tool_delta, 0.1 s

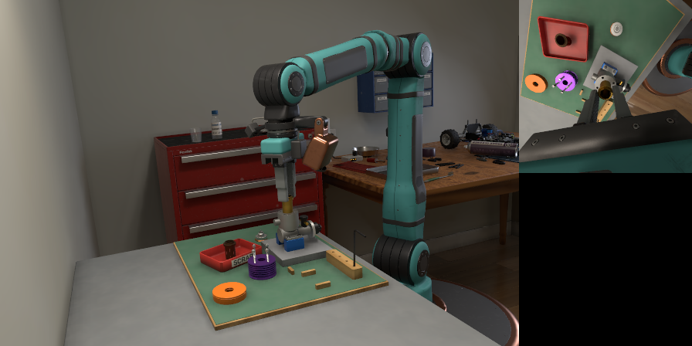R 39 231 887, 0 100 0, 49 0 87, 25. Camera 372, -2 20 98, 100 8 0

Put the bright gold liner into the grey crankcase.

R500500508500500500494
